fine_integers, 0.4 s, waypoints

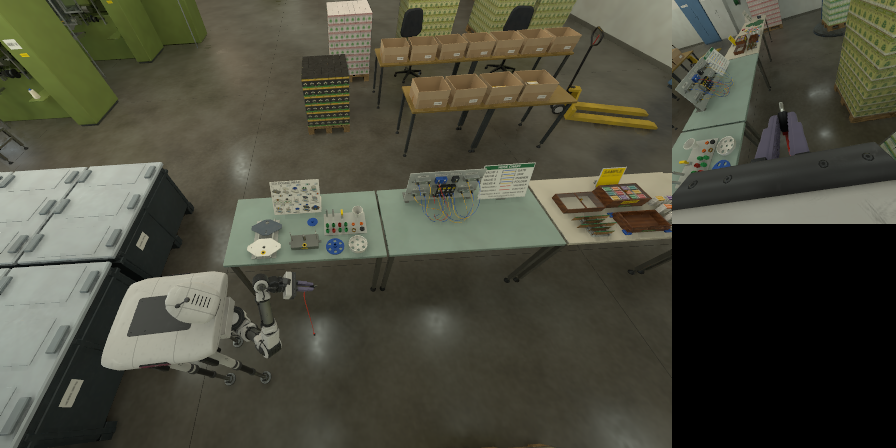R 707 -1 675, 89 0 -45, 0 -100 -1, 13. Base. Camera 818 -467 1783, 3 59 -81, 99 -11 -4
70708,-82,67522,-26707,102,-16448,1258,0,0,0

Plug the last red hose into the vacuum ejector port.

70330,3383,67498,-26189,-796,-16522,48,4,2,0
